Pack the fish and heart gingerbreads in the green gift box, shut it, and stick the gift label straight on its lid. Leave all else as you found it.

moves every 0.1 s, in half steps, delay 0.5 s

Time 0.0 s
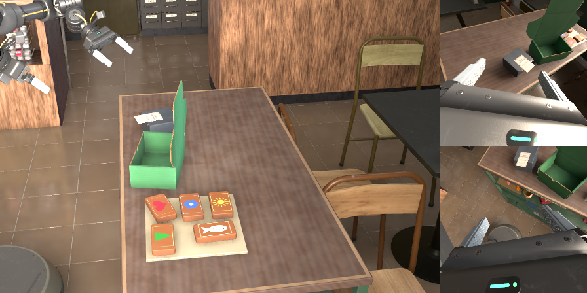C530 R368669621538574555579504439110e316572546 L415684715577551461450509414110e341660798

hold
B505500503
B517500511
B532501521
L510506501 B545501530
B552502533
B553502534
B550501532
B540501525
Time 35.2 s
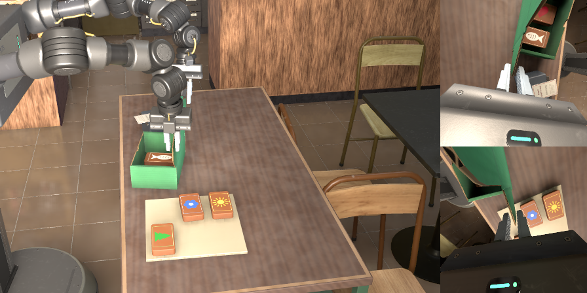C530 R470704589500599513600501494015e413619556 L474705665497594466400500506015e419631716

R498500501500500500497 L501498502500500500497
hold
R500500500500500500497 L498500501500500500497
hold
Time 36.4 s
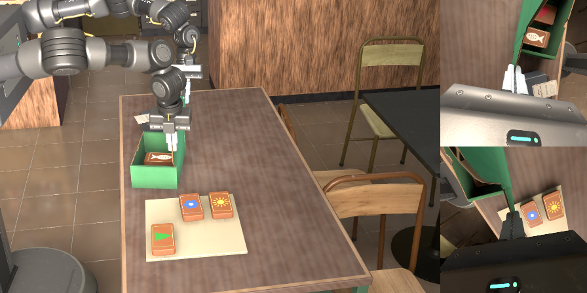C530 R470704589501599514600500494002e413619555 L474704665498594466400500506002e419632717

R496500500500508500500 L493500500500490500500
R491500501499518498500 L488500500500480500500
R485500502499528498500 L483500498500472500500
R481500504499536498500 L480500498499466498500
R482500506499538498500 L477500497499464498500
R482500506501538497500 L479500496499464498500
R482500508501538497500 L480502493498464497500
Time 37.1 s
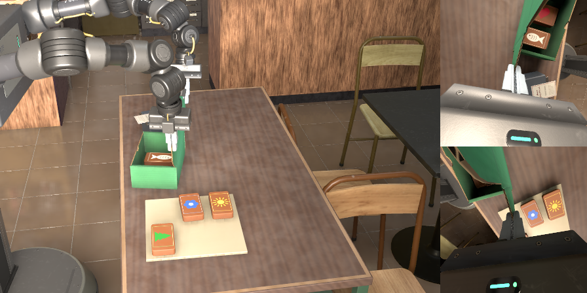C530 R469704589502599514599500488002e412619553 L473704665501594466400500499002e418632721

R482500508501538497500 L479502492498462497500
R480502509502538496500 L476502491496462498500
R481502511502538496500 L478502490496462498500
R484502512502538496500 L480502489498462497500
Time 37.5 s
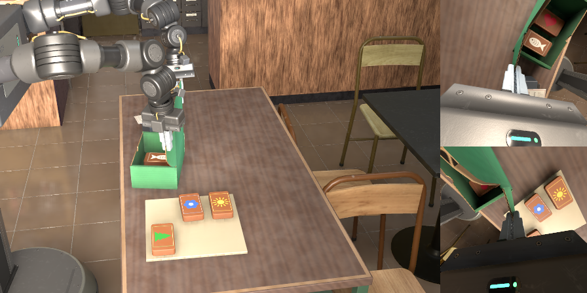C530 R466704590507599512593498464002e410619549 L469704665510594467403502475002e418633729

R485502514502538496500 L480504486498462497500
R485502514501538495500 L480504486495464496500
R483502515503538494500 L482504485494464494500
R484504516503536494500 L481506483496464493500e502484476
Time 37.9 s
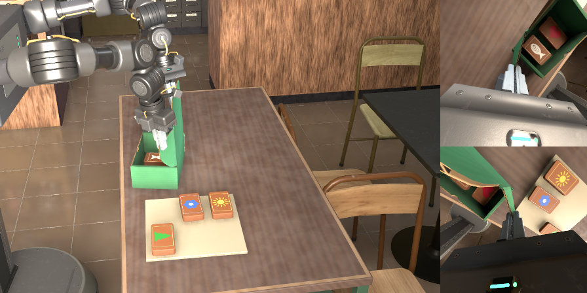C530 R461705592514599510577496436002e408621544 L464705663524593471416504446002e417636735

R486504515505536493500 L483506482496464493500e501472467
R486504515505536493500 L483506482494464494500e500468461
R487506517505536493500 L484506481494464494500e500472456
R490506518507536491500 L485508483493464492500e498470450
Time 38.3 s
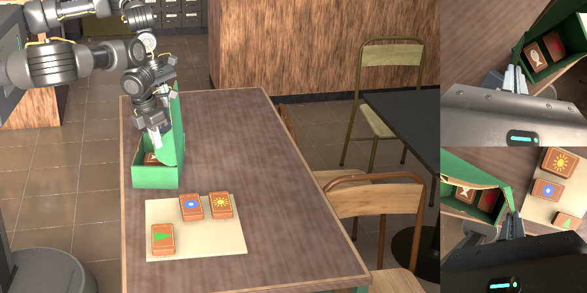C530 R458705595521598507555494417002e408622543 L460705661535591477435506424002e418637733

R491506519507536491500 L487508482492464491500e498474445
R490506518506536490500 L487508482492466491500e495472440
R490508518506534487500e510496524 L487510482490466487500e490468432
R489512516506528483500e508488525 L486514485492472482500e489474430
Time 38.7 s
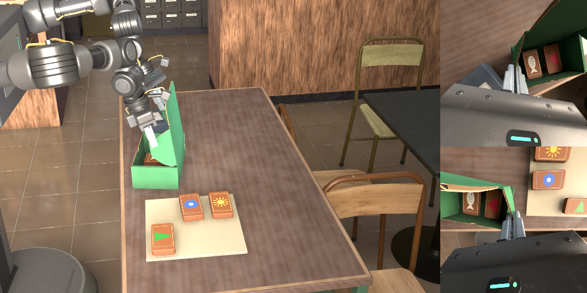C530 R455706598528596503530494405002e409623544 L457707657545588485459506409002e418631725

R485514511506522478500e507486528 L484518489492478479500e489484430
R483518507504512475500e510494529 L483522494494488474500e487492431
R484520505500506472500 L485524497495496473500e491508433
R485522502498502473500 L486526499497498471500
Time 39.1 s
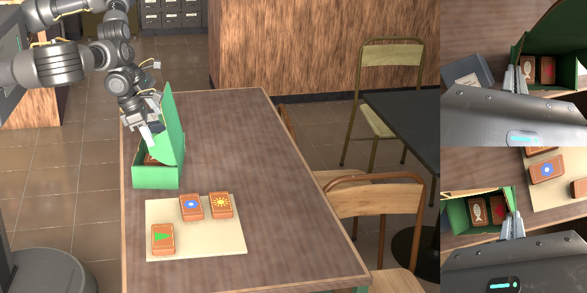C530 R453708601536593499506497400002e411623547 L454708654554584493483503402002e417626715

R488520503499500475500e516508544 L488524500498500473500
R489518502498498480500e513500550 L491520501500502479500e489524442
R494512501496498486500e510496545 L494516501501502486500e489514453
R496504500e505498525 L497508502500502493500e494508474
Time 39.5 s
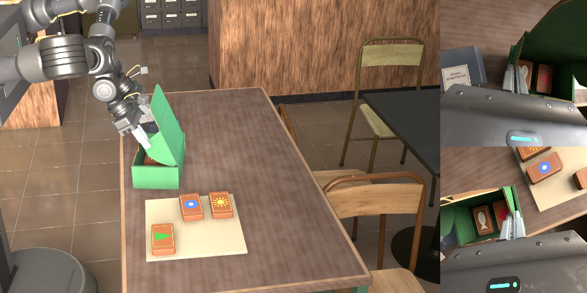C530 R449712604555584496491501400002e413622555 L451712651571571497497499400002e414622696

R498500501e501498506 L498504501
Re499498498
hold
R500500500501500502512
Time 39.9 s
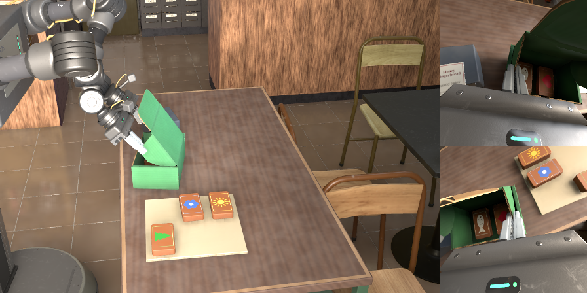C530 R447716604568574496492501400002e417623565 L449716652582558496496499400002e412627683

hold
hold
hold
R498498501
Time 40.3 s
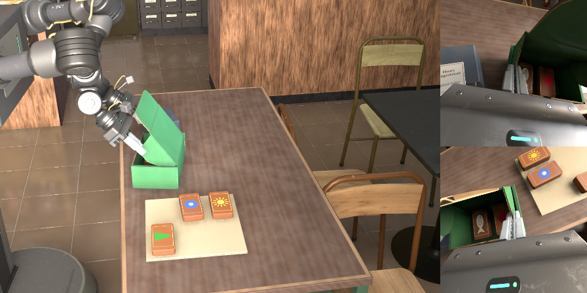C530 R447716604568573496493501400002e417623566 L449717652582557496496499400002e412627683

R492490502 L500502500
R483478503
R473468502e487450533
R469466499500500500495e482436536
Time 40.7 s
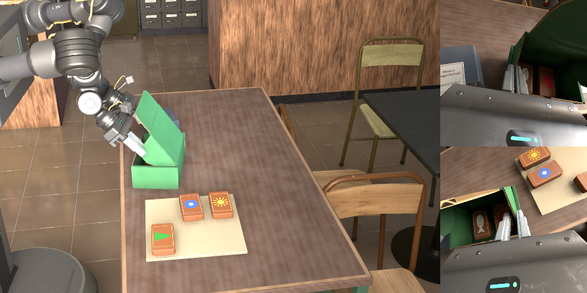C530 R447716604568573496493501400014e417623565 L449717652582557496496499400002e412627682

R482468492502498503500e478454485
R496470481507498508496
R510456466514496515497
R520438458519494521500
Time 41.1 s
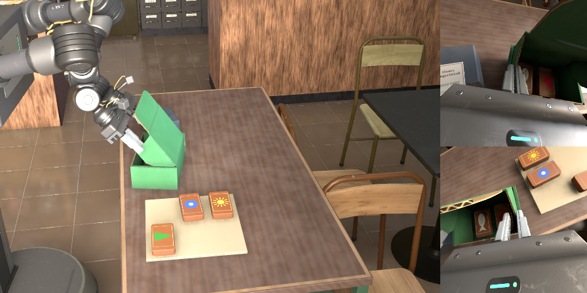C530 R444711604568573496493501400014e415617569 L449717652582557496495499400002e412627682

R529420471523492524497
R535416493526492524500
R532430523526492524500e460492452
R526448548524492525500
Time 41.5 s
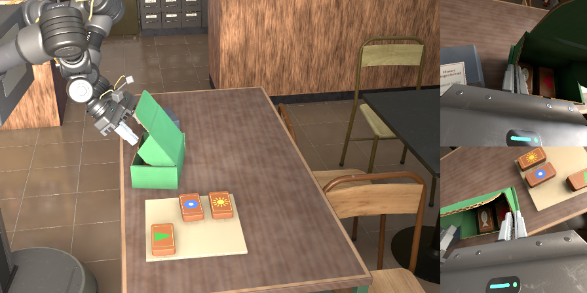C530 R442704600563577501494506400001e408610555 L448717652582557496495499400002e412627682

R513472574524492525500
R502494591524492525500
R498502599524492525500
R496502600524492525500e538518541
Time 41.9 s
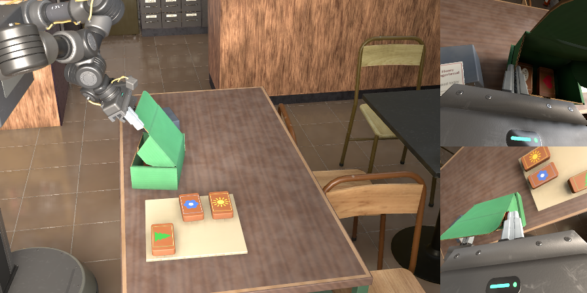C530 R448687598548586519497523403000e394608531 L448717651582557496495499400002e412627682

R490506582521494520500e529518534
R484510563515496514500
R475516533509498507500
R469522511
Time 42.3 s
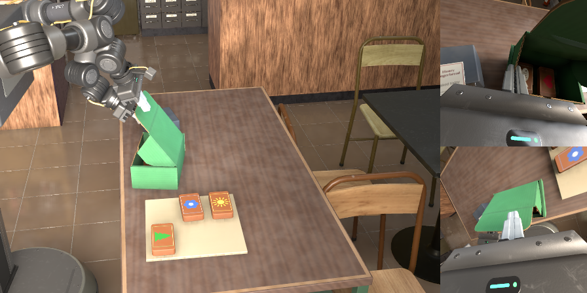C530 R450683617529588537497540408000e400610537 L448717652582557496495499400002e412627682

R472524500
R472528500
R475534501
R479538500
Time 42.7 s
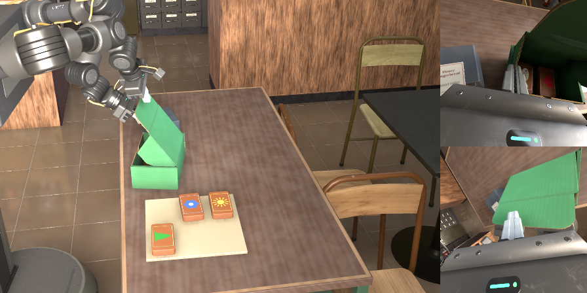C530 R446686631518586548494550413000e405614543 L448717652582557496495499400002e412627682

R486540499
R490542499
R496540498
R498532497
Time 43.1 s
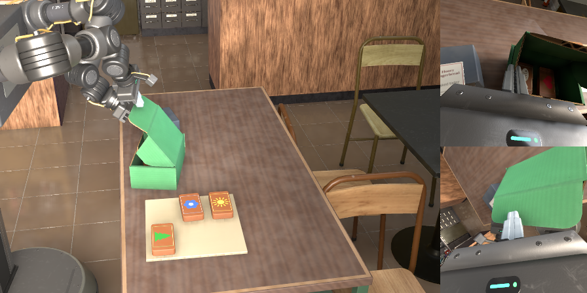C530 R441691631518585549495550414000e405617541 L448717652582557495495499400002e412628682

R498508497497500499500
R496486498495500499500
R499474498494502497500e494468510
R503472498e493468511 L500500500500498500514
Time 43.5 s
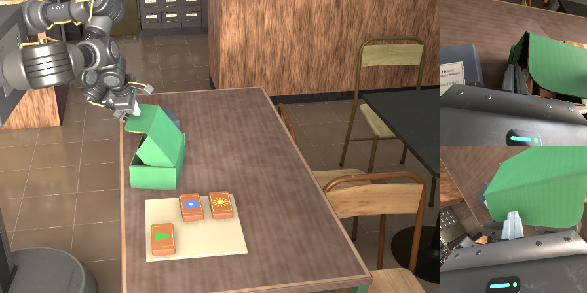C530 R439699631518585549495551414000e407622541 L448717652582557496495499400002e412628682

R503484498e495482507
R502494499499500498500e498492504 L500500500498500501500
Re501500502
L498498501
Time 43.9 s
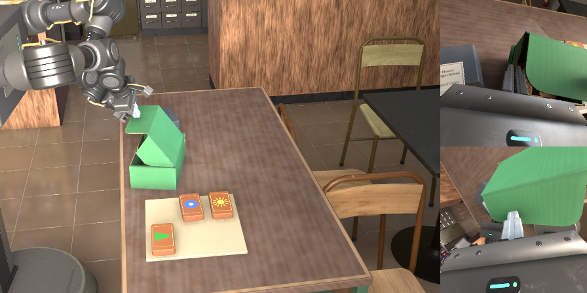C530 R439697631520586547495549413000e407619542 L449717652582557496495499400002e412628682

L491492501
L481484499e481472476
L470478501e470460460
L468476505e475464469
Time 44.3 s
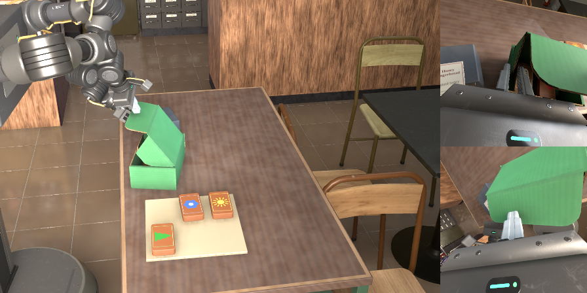C530 R439695631521586546495548412000e406617542 L449717652582557496496499400016e412627683

L481482518499502503500e498476513
L500494535498506508500e526492573
R499506503498500501500 L517498557496512516500e543490649
R498508504497502499500 L529496573493518520540e539490713
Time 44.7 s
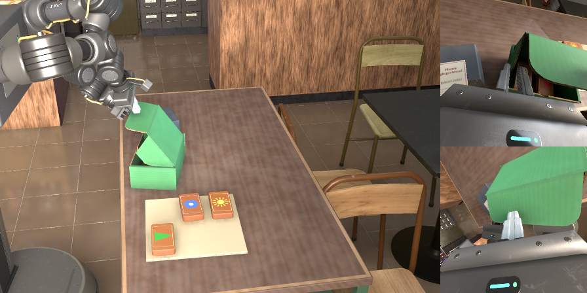C530 R439695631521586546495548412000e406617542 L445714652582557495495498400016e408622678

R496510505496502498500 L546494559492520521540
R493512504495502496500 L563496533492520521540
R490516499495502496500 L579496509490520522540
R489518497495502496500 L595498493491522524540e492536593
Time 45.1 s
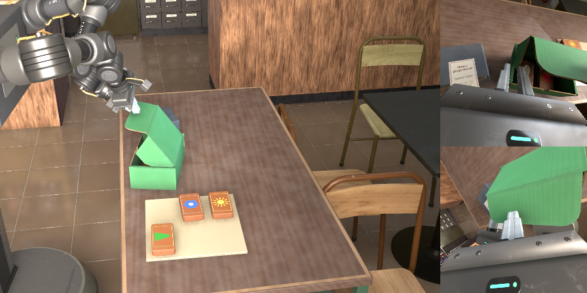C530 R439695630521586546495548412000e406617542 L444711659578562491491497400016e412619693

R489518497495502496500 L602502480491524524540e500534539
R492518498494502494500 L601504471488524523532e508532502
R492518498494504494500 L581508457489524525500
R493516500494504494500 L549518434489524525500
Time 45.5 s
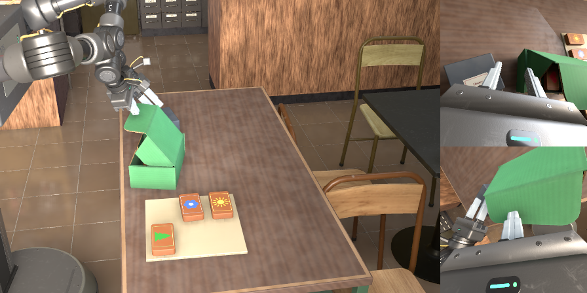C530 R438697631524587543495545411000e407617544 L457711667564573477478488403063e414624735

R493516500495502496500 L520526412489524525500
R493518500495502496500 L497532395490524527500
R495516499497502495500 L483534392490522527500
R497512499497502495500 L479536392491522524500
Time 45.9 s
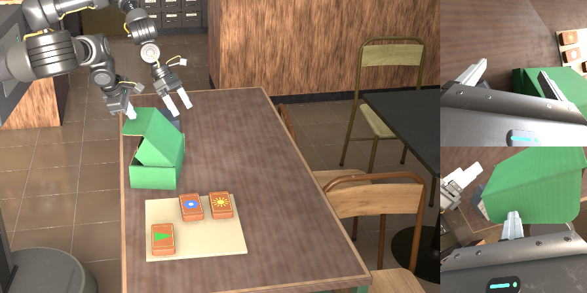C530 R435701631529588539495542409000e409617547 L477712661544581462465476409110e416630736

R497508499496502498500 L476532396491520524500
L471526403492520521500
L468516426493516516500
L467500464496508509500
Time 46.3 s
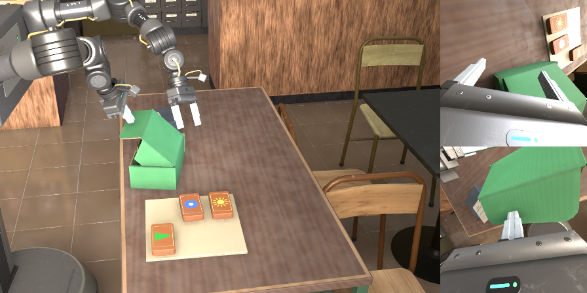C530 R434704631532588535495539408000e410617551 L478718640519584449456461419110e420640717

R501504502 L473492490
R502512503 L488492503
R504520502
R507528500
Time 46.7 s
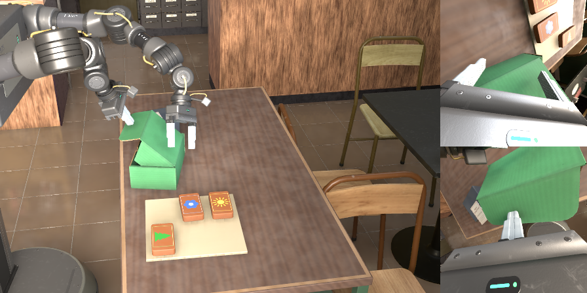C530 R434705631534588534494537407000e411617552 L472724620498582443452450428110e419650695

R511532498
R515530498
R518528499
R521526500
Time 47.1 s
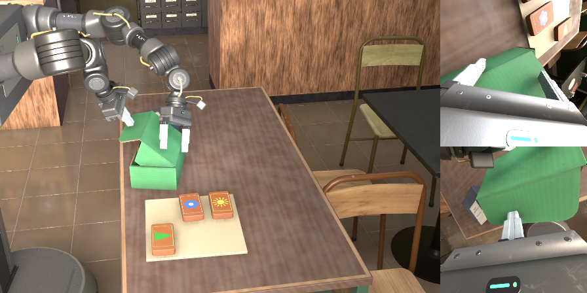C530 R434707631534588533494537407000e411618552 L468723619497582443452448429110e419648696

R521522500
R518516499
R513510499
hold
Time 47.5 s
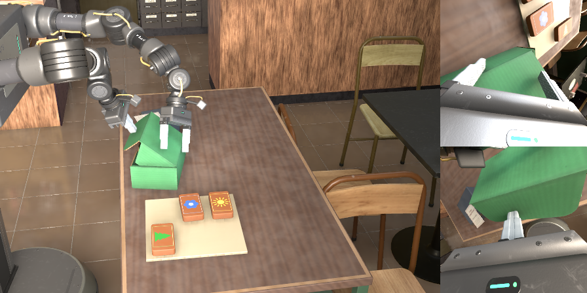C530 R436713631533588534494538407000e413623552 L468723619497582443452449429110e419648697

hold
hold
R502502499 L498508501
R502504499 L498516501
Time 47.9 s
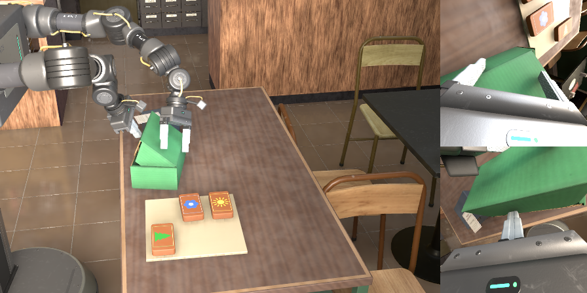C530 R439717631533588534494537407000e414627552 L468723619497582443452449429110e419648697

R500508500e501498506 L497520499
R500510500 L497518499
R498512501 L497518499
R498516501 L497518499
R500516500 L497516499
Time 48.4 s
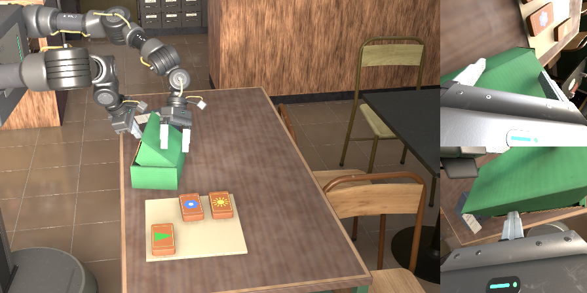C530 R440717631533588534494537407000e414628552 L468723619497582442452448429110e419649697

R500516500 L497518499
R500514500 L497518499
R502512499 L497520499
L497522499
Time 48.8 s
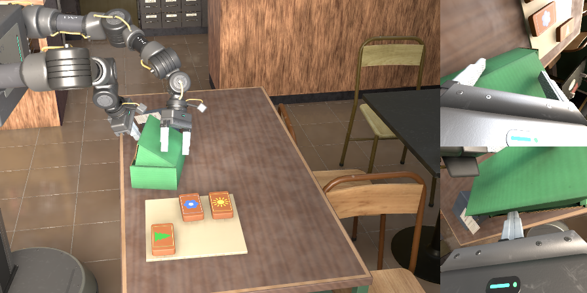C530 R439720631533588534494537407000e415629553 L468726619497582442452448429110e419651696

L497522499
R497498499 L497522499
R487494498 L497524499
R479490496 L497524499
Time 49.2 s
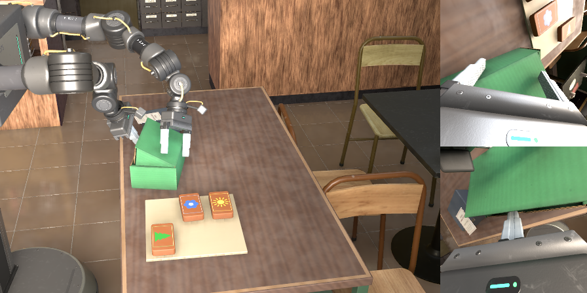C530 R438723631534588533494537407000e416632553 L468727619497581442451448430110e419652696

R473488493 L499520498
R470488488 L500518500
R469490483 L500518500
R470490476 L500518500
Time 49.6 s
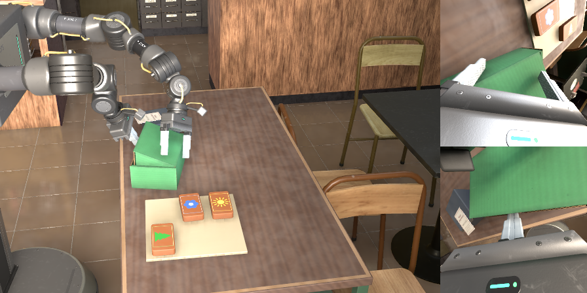C530 R437723631533588533494537407000e416632553 L468729619497581442451448430110e419653695

R474492471 L500516500
R478494471 L500512500
R485496474 L500510500
R491496480
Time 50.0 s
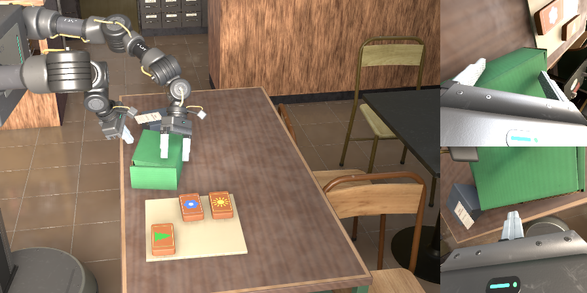C530 R431720629534588534494538407000e414629551 L468732619496581442451448430110e418655695

R495498487
R497500495e496492493
hold
hold
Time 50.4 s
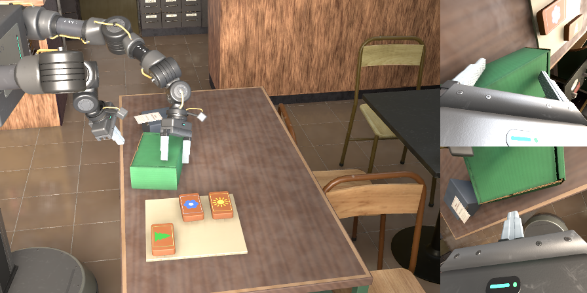C530 R426719624534588534494538407000e412628546 L468733619496581442452448430110e418656695

R502500499
hold
hold
hold
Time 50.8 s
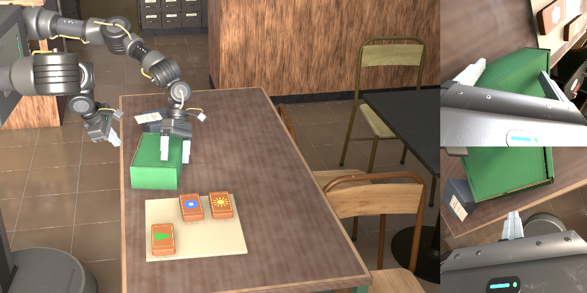C530 R424718620534588534494538408000e410627543 L468733619496581442452448430110e418656695

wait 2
R502504511506502499524 L502496499
R501506522513504499500 L504480500
R499508538523508500500 L508450498
R498508552532510500500 L508426502502498499460
R498508559534512499500 L503418512504494502460
R500508560534512499500 L495426526507488505460
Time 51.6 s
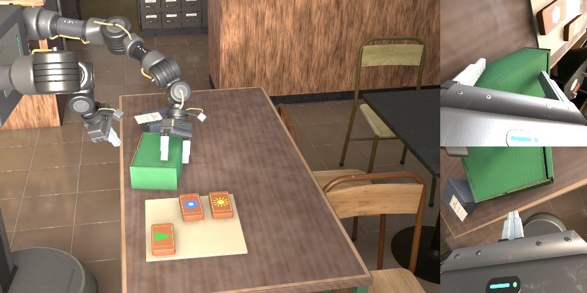C530 R424718621534588534494538408000e410628543 L468733619496581442452448430110e418656695

R500510560536512498500e500588484 L489452544512480505460
R500510560537512499500 L484480556516472507460
R499508558537512499500 L480494560517470509460
R499506558536512498500 L479496559517472509460e498466540
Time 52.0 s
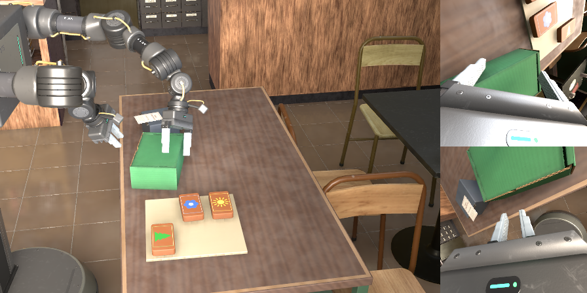C530 R424720628536581546489552415024e411636541 L470724619497582443452449429108e419649696

R498508557536512498500 L479496559517472509465
R498508557537514497500 L480496556517472509500
R501508557538514498500 L484496544511478507500
R503506556537512499500e455622531 L489498529507486505500
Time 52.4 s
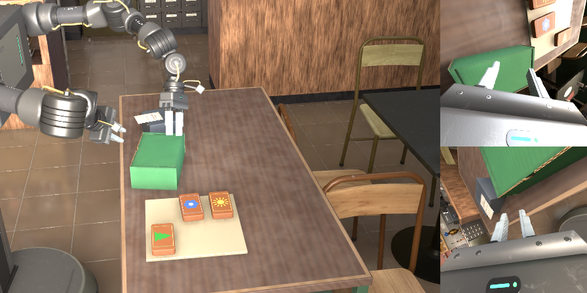C530 R424722643542565563482574435024e410660538 L467713629503587451469454417043e419637708

R505508560536512498500e456612544 L495500515
R508508560535512496500 L498500504503498501500
R509508551526510497500 L500500500
R510506536517506497500
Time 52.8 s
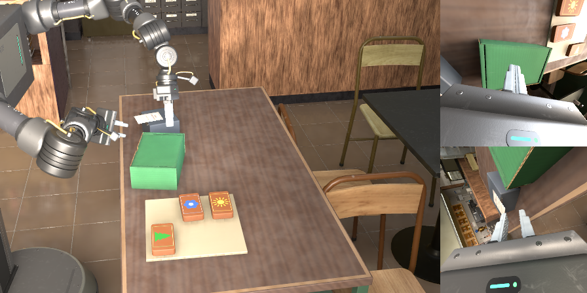C530 R424724656550546573477588459024e403688540 L462712641506593463490463408000e419631715

R505502520509504499500
hold
hold
hold
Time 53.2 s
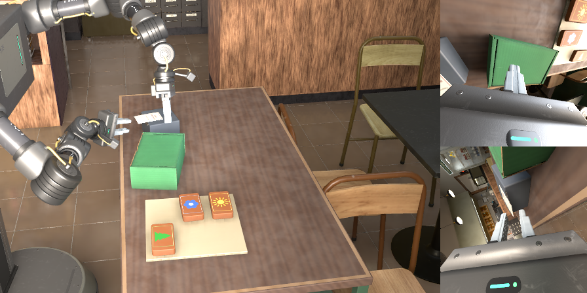C530 R425726667556529578476595482024e397705547 L461712644507594465495466406000e418631716

hold
hold
R499500503
hold
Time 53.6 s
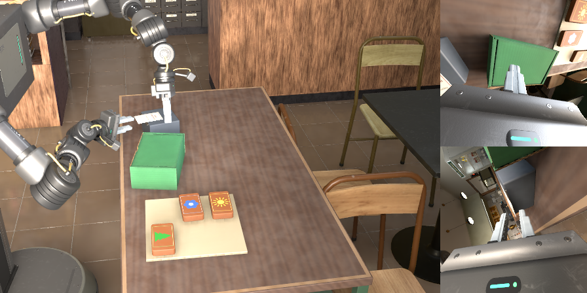C530 R427726672558523578476597490024e394711553 L462712644507594466495466406000e418631715

R498500501
hold
hold
R509502511500500500492
R519506524
